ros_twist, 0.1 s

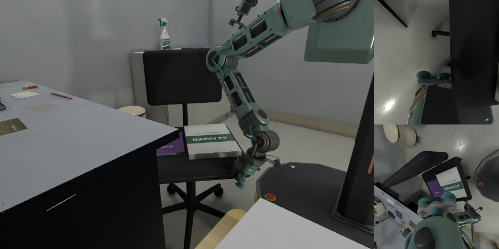R 457 16 950, 36 24 -90, -75 -50 -43, 40. L 226 350 424, 35 16 -92, 46 -89 2, 40. Camera -81 968 926, 62 -69 -37, -76 -65 -3

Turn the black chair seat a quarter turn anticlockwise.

right_twist: {linear: {x: 0.000, y: 0.000, z: 0.000}, angular: {x: 0.00, y: 0.00, z: 0.00}}
right_gripper: {position: 0.040}
left_twist: {linear: {x: -0.025, y: -0.214, z: 0.002}, angular: {x: -0.09, y: 0.00, z: -0.43}}
left_gripper: {position: 0.040}
